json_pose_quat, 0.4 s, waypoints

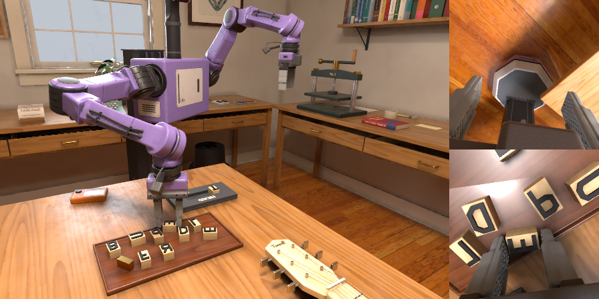R 413 -543 32, 0 0 -100, -84 -54 0, 39. L 519 70 320, 0 0 -100, 0 -100 0, 94. Base. Camera 829 -1079 444, -42 85 -31, 89 45 2
{"right": {"position": [0.413, -0.543, 0.032], "rotation": [0.000, 0.878, -0.479, -0.002], "gripper": 0.039}, "left": {"position": [0.519, 0.070, 0.320], "rotation": [0.000, -1.000, 0.000, 0.000], "gripper": 0.094}, "base": [0.000, 0.000, 0.000]}

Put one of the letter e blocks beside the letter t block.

{"right": {"position": [0.413, -0.543, 0.041], "gripper": 0.000}}
